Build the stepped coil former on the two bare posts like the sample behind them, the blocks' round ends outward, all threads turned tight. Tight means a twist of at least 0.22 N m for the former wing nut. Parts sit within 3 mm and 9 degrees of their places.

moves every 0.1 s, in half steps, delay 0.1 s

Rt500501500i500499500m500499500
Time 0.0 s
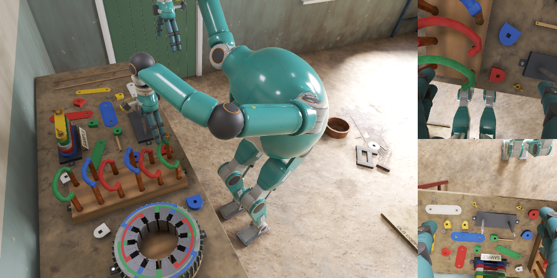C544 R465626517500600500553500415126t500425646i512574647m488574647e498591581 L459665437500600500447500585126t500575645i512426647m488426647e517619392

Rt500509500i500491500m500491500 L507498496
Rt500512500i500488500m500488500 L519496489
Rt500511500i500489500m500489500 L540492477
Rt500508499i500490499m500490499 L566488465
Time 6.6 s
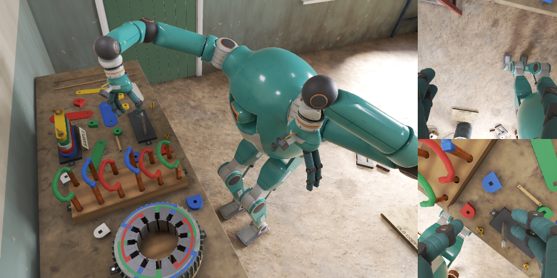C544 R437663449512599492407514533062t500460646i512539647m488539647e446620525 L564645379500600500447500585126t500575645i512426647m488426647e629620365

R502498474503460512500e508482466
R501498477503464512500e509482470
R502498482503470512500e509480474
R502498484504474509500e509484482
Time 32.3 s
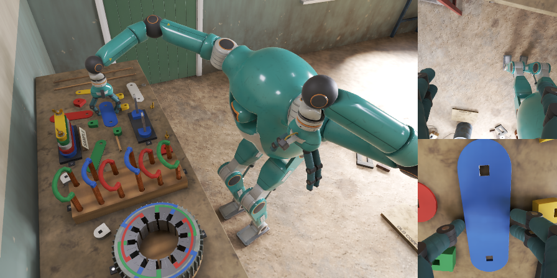C544 R394709508501600500591499542055t500464645i512536647m488535646e448629555 L564645379500600500447500585126t500575645i512426647m488426647e629620365

Rt500501500i500495500m500495500
Rt500502500i500498500m500499500
Rt500505499i500497499m500497499
hold
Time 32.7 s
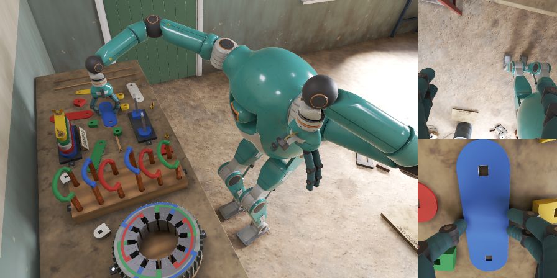C544 R393709509500600500591500542050t500466645i512533647m488532646e448629555 L564645379500600500447500585126t500575645i512426647m488426647e629620365

Rt500506499i500496499m500496499
Rt500505500i500496500m500496500
Rt500505500i500495500m500496500
R501500502t500506500i500495500m500495500
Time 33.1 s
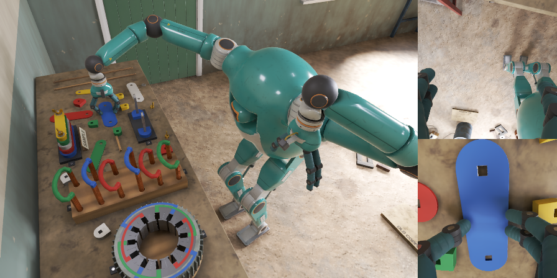C544 R393709509500600500591500542042t500471645i512530646m488529646e448629555 L564645379500600500447500585126t500575645i512426647m488426647e629620365

R501490502t500506499i500495500
R500478500t500507498i500495499m500495499
R501464497t500507498m500494499
R507456496
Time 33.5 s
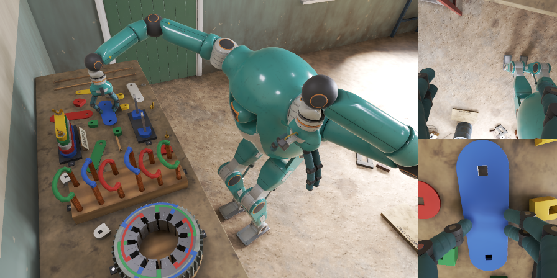C544 R394705508500600500591500542041t500471645i512529646m488529646e449627556 L564645379500600500447500585126t500575645i512426647m488426647e629620365

R523448487
R539440476
R555426463
R566418458
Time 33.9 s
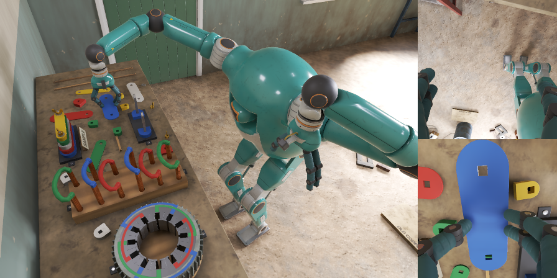C544 R401692503500600500591500542041t500471645i512529646m488529646e451622558 L564645379500600500447500585126t500575645i512426647m488426647e629620365

R572414453
R572420453e511462495
R573440451e508468490
R569462453502500499500
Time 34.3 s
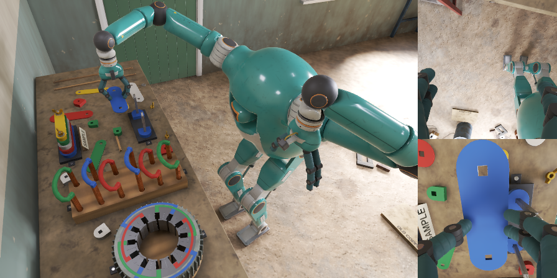C544 R416675493500600500591500542041t500471645i512529646m488529646e453615558 L564645379500600500447500585126t500575645i512426647m488426647e629620365

R551484465
R531496479
R515500490
R505500497
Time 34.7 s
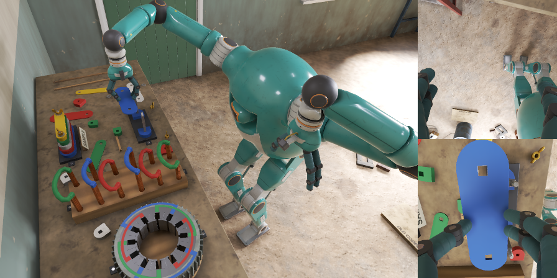C544 R424673487500600500591500542041t500471645i512529646m488529646e453614557 L564645379500600500447500585126t500575645i512426647m488426647e629620365

hold
hold
R508502502
R520502501
R536502502500502500500
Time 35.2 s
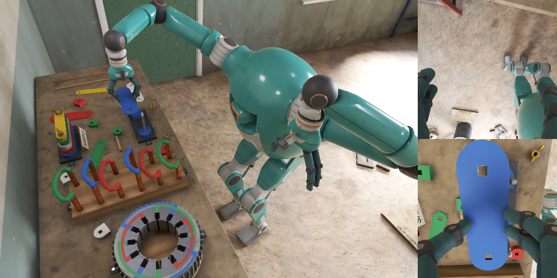C544 R426673488500600500591499542041t500471645i512529646m488529646e454614557 L564645379500600500447500585126t500575645i512426647m488426647e629620365

R548504503499502498500
R543504502499502498500
R528504503
R513514501
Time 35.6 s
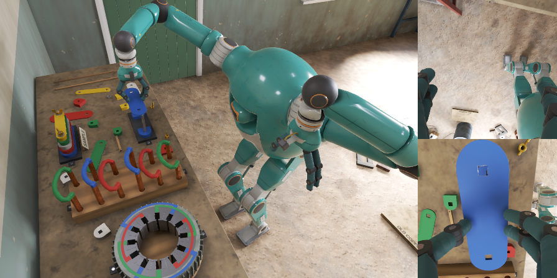C544 R434674488501600500591500541041t500471645i512529646m488529646e455614560 L564645379500600500447500585126t500575645i512426647m488426647e629620365

R504524499
R500528500
R500526500
R500522500
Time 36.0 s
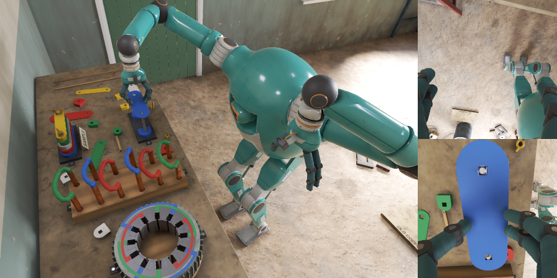C544 R436679488501600500591499541041t500471645i512529646m488529646e454616561 L564645379500600500447500585126t500575645i512426647m488426647e629620365

R500516500
hold
hold
R500500500
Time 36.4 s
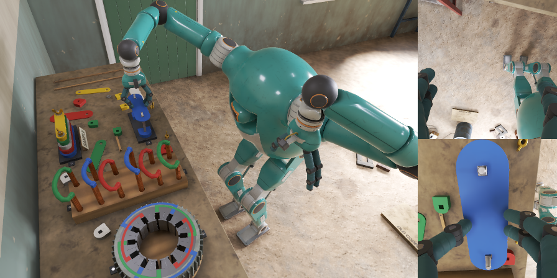C544 R436682488501600500591499541041t500471645i512529646m488529646e454616560 L564645379500600500447500585126t500575645i512426647m488426647e629620365

hold
R500502500
R499512498
R499528498
R500552500e495508496
R500568500498500501500e494512495
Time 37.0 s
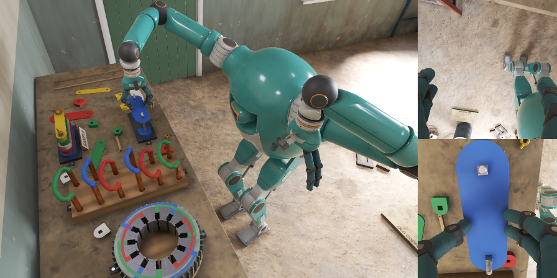C544 R436686488501600500591499541041t500471645i512529646m488529646e453618560 L564645379500600500447500585126t500575645i512426647m488426647e629620365

R500566500
R499554498
R499536498
R500524500
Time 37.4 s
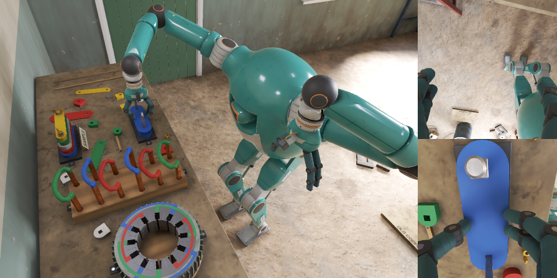C544 R436699488501600499591500541041t500471645i512529646m488529646e452621559 L564645379500600500447500585126t500575645i512426647m488426647e628621365

R500512500
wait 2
Rt500506499i500496499m500495499
R499500498t500499500i500501500m500501500
Rt500492500i500506500m500506500
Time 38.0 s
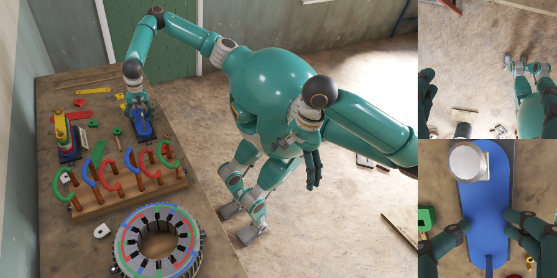C544 R436701488501600499591500541041t500471645i512529646m488529646e451621558 L564645379500600500447500585126t500575645i512426647m488426647e629620365

Rt500490500i500508500m500508500
R500500500i500509500m500508500
R501498502i500505500m500504500
R501486502m500502500
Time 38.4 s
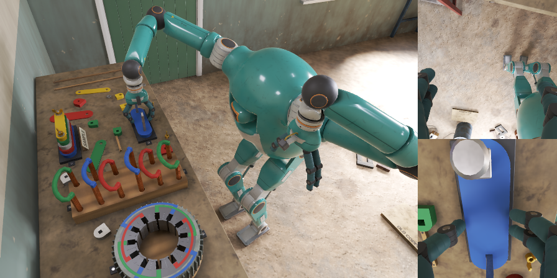C544 R436701488501600499591500541058t500462645i512537646m488537646e451621559 L564645379500600500447500585126t500575645i512426647m488426647e629621365

R500470500
R500444500
R500420500
R502406499
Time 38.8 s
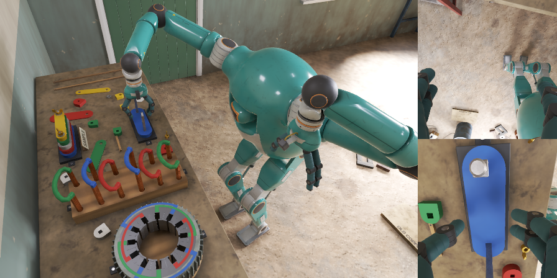C544 R435690488501600499591500541059t500462645i512538646m488537646e453619560 L564645379500600500447500585126t500575645i512426647m488426647e629621365

R503408498e511472502
R514432485499500498500e506474491
R528460466498500497500e498480479
R547482441493502497500e491486465
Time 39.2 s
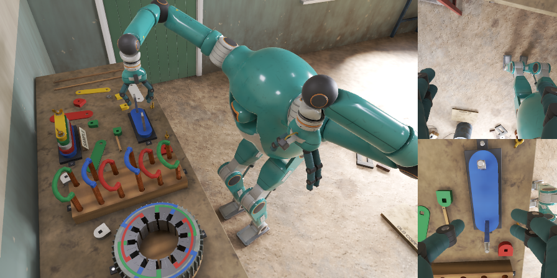C544 R439675484502600498591500540059t500462645i512538646m488537646e454613559 L564645379500600500447500585126t500575645i512426647m488426647e629620365

R562496424489502495500e488488457
R569518417486502493500e485496452
R569540417483504492500e483504454
R562562424480506492500e482512456
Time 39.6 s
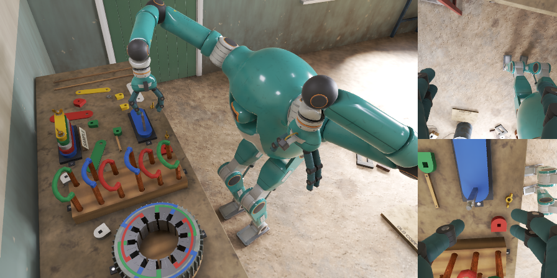C544 R453678466505599488592500538059t500462645i512538646m488537646e451612548 L564645379500600500447500585126t500575645i512426647m488426647e628621365

R556576433480504492500e481524457
R547576441484502494500
R541570450488502496500
R529548464492502498500
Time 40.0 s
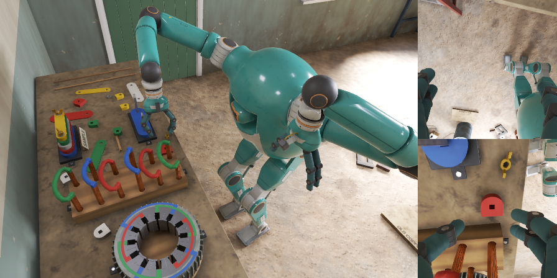C544 R464693453509597476593500536059t500462645i512538646m488537646e447617539 L564645379500600500447500585126t500575645i512426647m488426647e629620365

R519530478496502498500
R508512490
R502504499
hold
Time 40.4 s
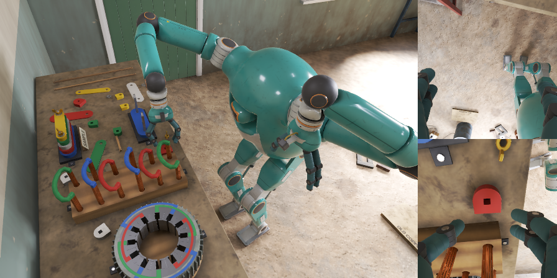C544 R466697450510596475593500536059t500462645i512538646m488537646e446619535 L564645379500600500447500585126t500575645i512426647m488426647e629620365

hold
R500512500
R502526499
R502536499500498500500
R500538500
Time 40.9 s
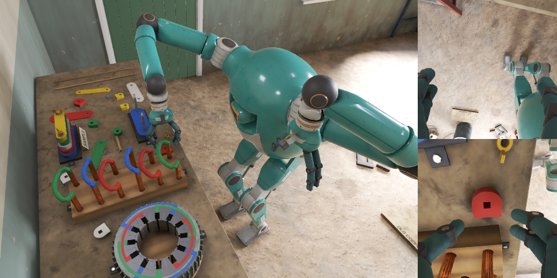C544 R467702450510596475593500536059t500462645i512538646m488537646e445621534 L564645379500600500447500585126t500575645i512426647m488426647e629620365

R497536499
R500528500
R500516500
hold
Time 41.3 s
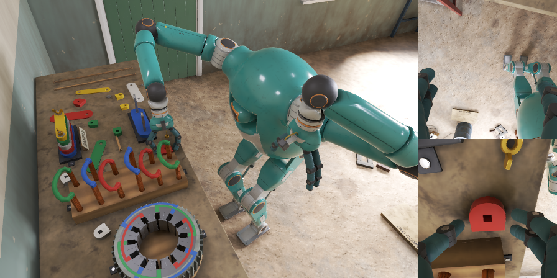C544 R466708450510596475593500536059t500462645i512538646m488537646e444624533 L564645379500600500447500585126t500575645i512426647m488426647e629620365

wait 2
Rt500505500i500495500m500495500
R500502500
Rm500495500
Rt500504500i500496500m500495500
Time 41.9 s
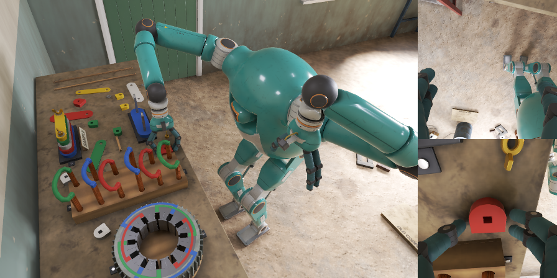C544 R466708450510596475593500536052t500466645i512534646m488534646e444625533 L564645379500600500447500585126t500575645i512426647m488426647e629620365

Rt500504500i500496500m500495500
Rt500504500i500496500m500495500
Rt500504500i500496500m500495500
Rt500499500i500496500m500501500
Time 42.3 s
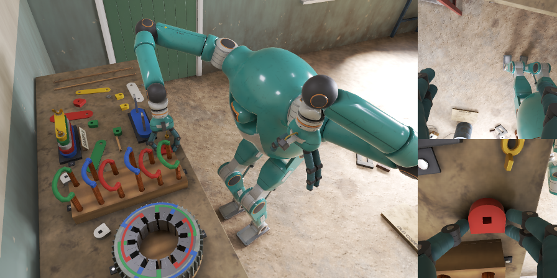C544 R466708450510596475593500536044t500469645i512530646m488530647e444625533 L564645379500600500447500585126t500575645i512426647m488426647e629620365

Ri500500501m500501500
R500498500t500506499i500497500m500495499
R500488500t500514497i500493498m500490498
R500474500t500518495i500488497m500486497e504482507
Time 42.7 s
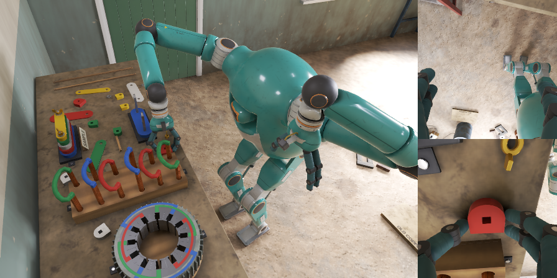C544 R466708450510596475593500536043t500469645i512529647m488529647e445624533 L564645379500600500447500585126t500575645i512426647m488426647e629620365

R495454506e508474516
R488436515i500487497m500486497e511470534
R478422532500498500500t500516496e515470555
R467414547e521472570
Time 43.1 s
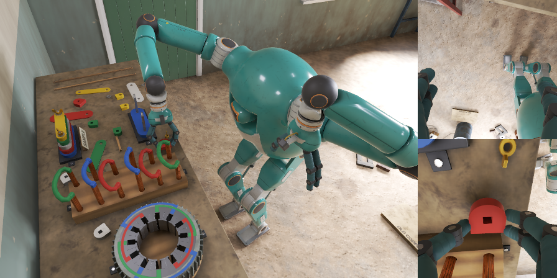C544 R464697452510596475593500536041t500471645i512529646m488528647e447618540 L564645379500600500447500585126t500575645i512426647m488426647e629620365

R461412556500496500500e525478572
R457410558e528480573
R452414564500496500500
R446430570
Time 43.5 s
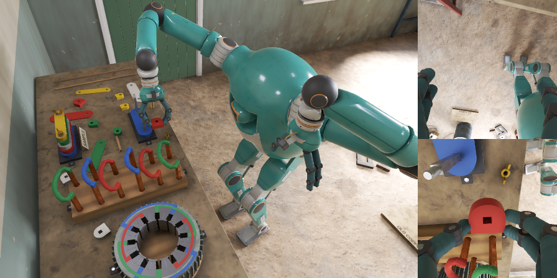C544 R456678464510596474592500538041t500471645i512529646m488528647e453614556 L564645379500600500447500585126t500575645i512426647m488426647e629620365

R439458580500496500500
R433488587
R439508580502498499500
R448516566
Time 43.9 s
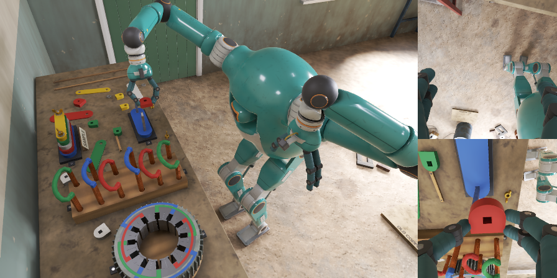C544 R442670482511596474591500540041t500471645i512529646m488528647e459617570 L564645379500600500447500585126t500575645i512426647m488426647e629620365

R462516548500498500500
R476510529
R489504512
hold
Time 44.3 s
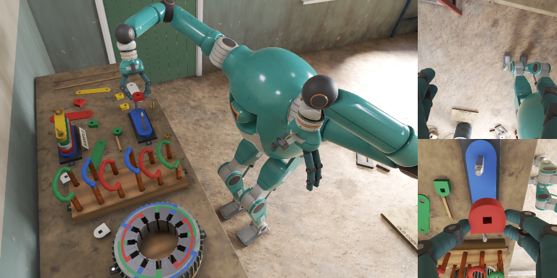C544 R435673491512596474591500542041t500471645i512529646m488528647e461619574 L564645379500600500447500585126t500575645i512426647m488426647e629620365

hold
hold
R496500508
R490502517
R480502531
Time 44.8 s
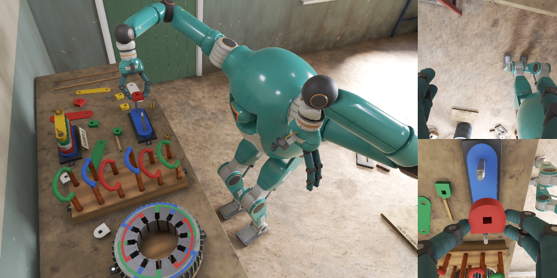C544 R434673493512596475591500541041t500471645i512529646m488528647e462619575 L564645379500600500447500585126t500575645i512426647m488426647e629620365

R474502540
R478502535500498500500
R485504525
R493512512
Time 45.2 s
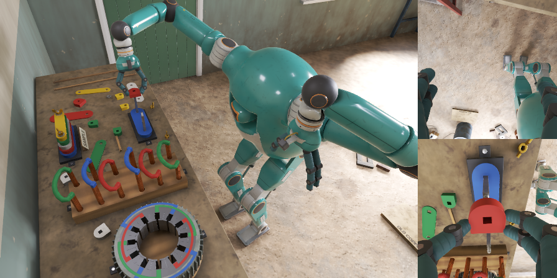C544 R430674500512596475591500542041t500471645i512529646m488528647e464620578 L564645379500600500447500585126t500575645i512426647m488426647e629620365

R498522504
R500528500
R500528500
R500522500
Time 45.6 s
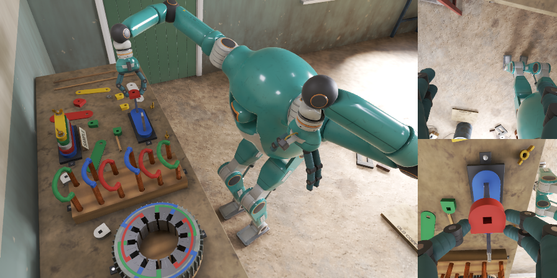C544 R429679501512596475591500542041t500471645i512529646m488528647e464621578 L564645379500600500447500585126t500575645i512426647m488426647e629620365

R499516498
hold
hold
hold
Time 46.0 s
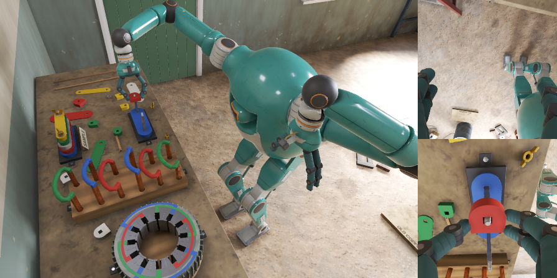C544 R429681501512596475591500542041t500471645i512529646m488529647e463622578 L564645379500600500447500585126t500575645i512426647m488426647e629620365

R500512500
R500528500
R500550500
R500566500
